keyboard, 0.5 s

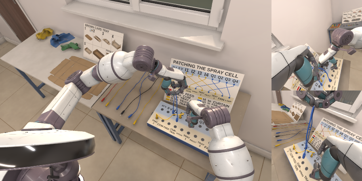R 160 900 491, -25 97 0, 5 1 100, 19, tips 24 30 133, 25 85 135, 9 54 93. L 91 729 532, 6 97 -23, -97 0 -26, 0, tips 24 -49 134, 28 -65 136, 9 -54 85. Base. Camera 1084, -11 78 62, 99 14 0

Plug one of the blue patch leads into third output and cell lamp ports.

R> a27 w6 e1 j1
